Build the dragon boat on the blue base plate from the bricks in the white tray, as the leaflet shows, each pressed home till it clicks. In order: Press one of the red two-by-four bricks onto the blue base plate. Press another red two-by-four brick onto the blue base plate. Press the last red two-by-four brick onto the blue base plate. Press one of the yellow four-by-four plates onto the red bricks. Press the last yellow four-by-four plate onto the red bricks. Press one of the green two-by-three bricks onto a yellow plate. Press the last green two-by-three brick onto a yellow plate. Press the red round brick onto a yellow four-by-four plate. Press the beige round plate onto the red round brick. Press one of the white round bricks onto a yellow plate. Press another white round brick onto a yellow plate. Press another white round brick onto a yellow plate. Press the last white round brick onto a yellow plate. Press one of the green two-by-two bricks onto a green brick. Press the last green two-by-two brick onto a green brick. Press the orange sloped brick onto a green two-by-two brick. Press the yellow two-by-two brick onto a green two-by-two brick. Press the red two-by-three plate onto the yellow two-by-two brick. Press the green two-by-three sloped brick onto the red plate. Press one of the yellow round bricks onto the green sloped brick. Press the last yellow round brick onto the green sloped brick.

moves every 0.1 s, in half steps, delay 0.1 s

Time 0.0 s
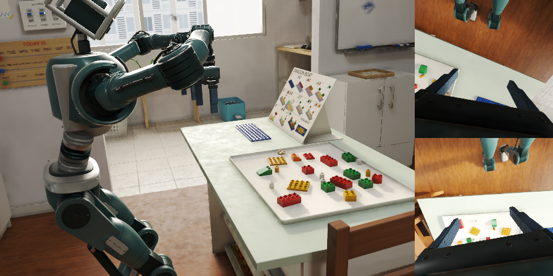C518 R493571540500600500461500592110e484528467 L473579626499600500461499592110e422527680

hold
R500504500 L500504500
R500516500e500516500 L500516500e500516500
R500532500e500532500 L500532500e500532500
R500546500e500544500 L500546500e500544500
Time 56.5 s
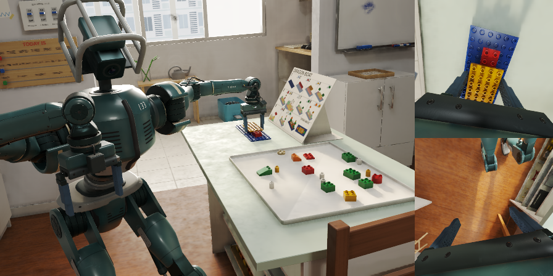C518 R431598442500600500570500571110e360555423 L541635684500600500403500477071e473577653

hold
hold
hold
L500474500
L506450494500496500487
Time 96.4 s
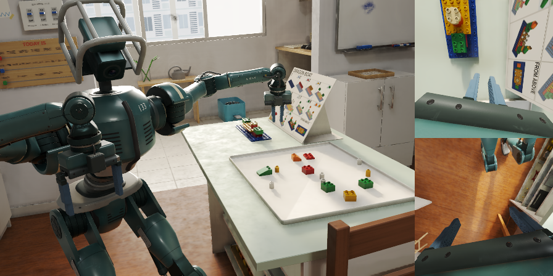C518 R431598442500600500570500571110e360555423 L568617649501599516599501486021e493572647

L583502398514554496500e571504463
L583502395513554494500e571510459
L585502394512556493500
L583504395511556491500
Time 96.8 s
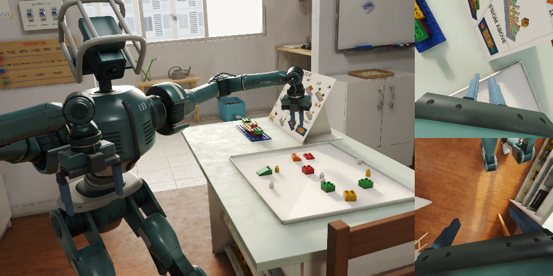C518 R431598442500600500570500571110e360556423 L586617627512597523586501449021e509573638

L583506395511554491500
L585506394510554489500
L587508393509554488500
L585508394509554488500
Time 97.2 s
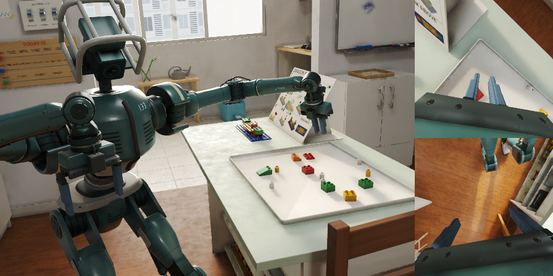C518 R431598442500600500570500571110e360556423 L601619607525594522563502422021e519575629

L586512391506554487500
L583516395505552485500
L575522405503548486500e537510435
L563528419503540489500
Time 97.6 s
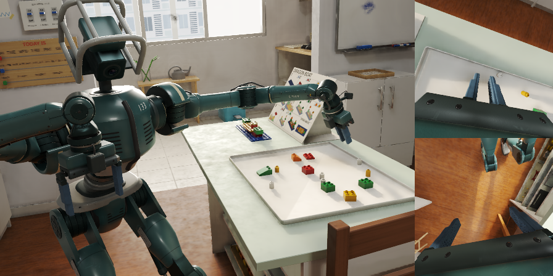C518 R431598442500600500570500571110e360556423 L620623582541590512525501403021e531580610

L539534453500524493500
L516540483500510496500
L503526501
hold
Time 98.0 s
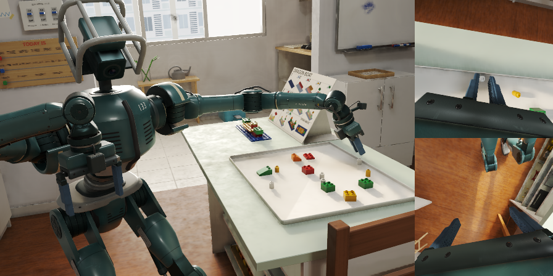C518 R431598442500600500570500571110e360556423 L626630576546589508514501401021e534582606

hold
hold
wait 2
L501516502
L501532502
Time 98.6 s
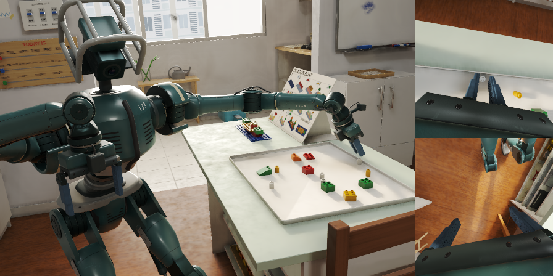C518 R431598442500600500570499571110e360556423 L626629576546589507514501401021e533582606

L501538502
L500530500
L500518500
hold
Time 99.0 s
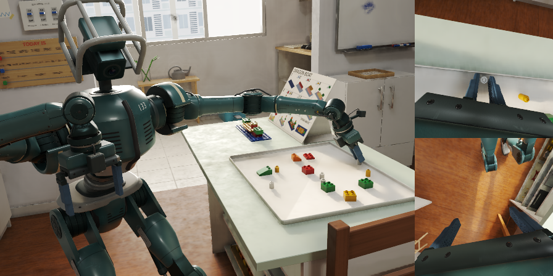C518 R431598442500600500570499571110e360556423 L626637576546589507514501401021e533584605

hold
L499498498500500500479
hold
L500500500
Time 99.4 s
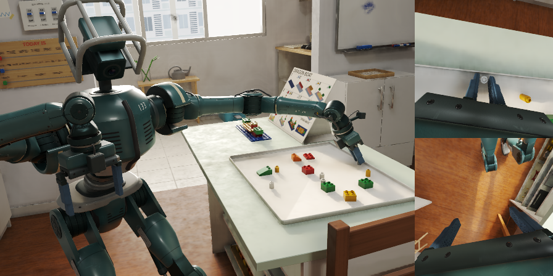C518 R431598442500600500570500571110e360556423 L626637576546589507514501401016e533584605

hold
hold
hold
L500474500
L496450505
